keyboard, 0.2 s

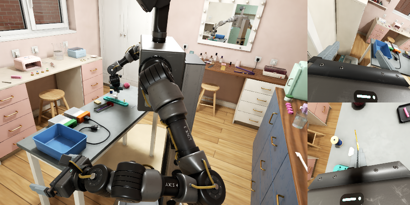R -258 747 1586, 3 79 61, 100 1 -6, 2. L -279 497 434, -87 31 37, 37 -9 93, 110. Base. Camera 811, 4 46 88, 100 -8 0

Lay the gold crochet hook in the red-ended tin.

R> a9 s24 e7 x2
